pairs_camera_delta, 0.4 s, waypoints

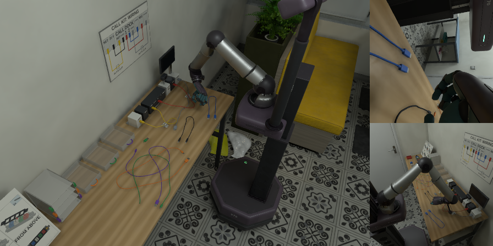R 77 -117 1795, -39 90 17, 78 42 -46, 14, tips 17 27 106, 17 68 108, 6 44 74, -10 40 66, -22 39 59. Base. Camera 2112, 0 -70 -72

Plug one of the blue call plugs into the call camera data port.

position x=+70 y=+37 z=+7 rotation rx=+0.0 ry=-19.6 rz=-20.2 grip=-1 thumb thumb_x=+0 thumb_y=+0 thumb_z=+0 index index_x=+0 index_y=+0 index_z=+0 middle middle_x=+0 middle_y=+0 middle_z=+0 ring ring_x=+0 ring_y=+0 ring_z=+0 little little_x=+0 little_y=+0 little_z=-1 | base forward=+0 left=+0 turn_left=+0.0
